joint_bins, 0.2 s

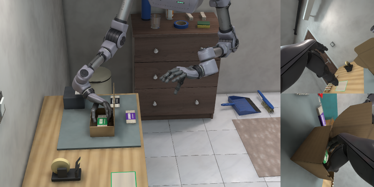R joints 20 7 58 68 -74 -149, 532 -159 53, 61 36 -71, -42 90 10, 56, tips 15 11 124, 24 82 126, 5 81 125, -14 82 122, -36 83 110. L joints -22 11 129 69 -30 -58, 442 161 294, 69 -39 -61, -49 36 -79, 96, tips 15 12 123, 26 -105 124, 5 -106 125, -16 -106 122, -40 -102 103. Torso joints 625. Base. Camera 1920 742 1261, -76 -37 -54, -44 90 0

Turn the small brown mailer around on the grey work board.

122 130 150 126 122 144 147 128 128 128 128 128 128 128 128 128 128 128 128 128 128 128 128 128 128 128 128 128 255 128 128 128 128 128 128 128 128 128 128 128 128 128 128 128 128 128 128 128
